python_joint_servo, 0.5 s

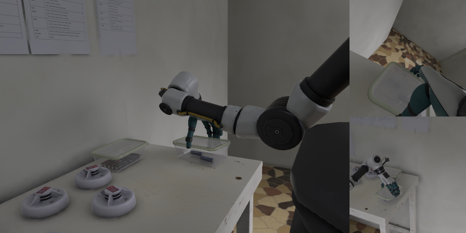R joints 34 13 69 -24 -102 88, 501 -437 63, 0 4 -100, -18 -98 -4, 96, tips 15 -17 119, 21 116 118, 4 117 118, -13 116 117, -28 109 98. Torso joints 374. Camera 132 342 344, 50 -84 -22, -86 -51 -4
arm.servo_j([0.585, 0.227, 1.196, -0.425, -1.788, 1.533])
arm.gripper.move(0.096)
arm.move_thumb(0.015, -0.017, 0.119)
arm.move_index(0.021, 0.116, 0.118)
arm.move_middle(0.004, 0.117, 0.118)
arm.move_ring(-0.013, 0.116, 0.117)
arm.move_little(-0.028, 0.109, 0.098)
torso.move(0.374)

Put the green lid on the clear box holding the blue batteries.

arm.servo_j([0.544, 0.204, 1.219, -0.479, -1.751, 1.568])
arm.move_thumb(0.015, 0.000, 0.124)
arm.move_index(0.020, 0.107, 0.121)
arm.move_middle(0.005, 0.116, 0.118)
arm.move_ring(-0.013, 0.110, 0.119)
